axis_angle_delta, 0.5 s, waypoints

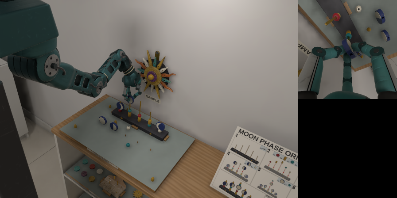R 623 31 170, 0 -1 -100, -40 92 -1, 9, tips 0 -10 149, 16 9 152, -8 5 149. Base. Camera -302 -552 952, 72 37 -58, 50 -86 8

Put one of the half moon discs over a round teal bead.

position: 0.1 -0.1 -2.5; gripper: 0.0; thumb: 0.0 0.7 -0.4; index: -1.9 -1.1 -1.1; middle: 1.1 -0.7 -0.8
base: 0.0 0.0 0.0
